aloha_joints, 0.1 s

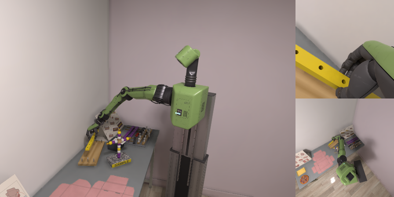R joints -61 76 55 7 123, 145 -751 150, -2 4 -100, 58 -82 -4, 24, tips 14 27 124, 23 66 125, 6 66 125, -10 43 56. Torso joints 862. Base. Camera 1067 345 895, -82 -51 -26, -54 84 6
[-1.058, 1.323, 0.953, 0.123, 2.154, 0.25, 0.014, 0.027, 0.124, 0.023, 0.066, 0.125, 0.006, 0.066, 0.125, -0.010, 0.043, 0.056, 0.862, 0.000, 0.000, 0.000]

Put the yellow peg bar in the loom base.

[-1.085, 1.346, 0.948, 0.142, 2.187, 0.09, 0.015, 0.038, 0.122, 0.023, 0.061, 0.124, 0.006, 0.061, 0.123, -0.010, 0.043, 0.056, 0.835, 0.000, 0.000, 0.000]
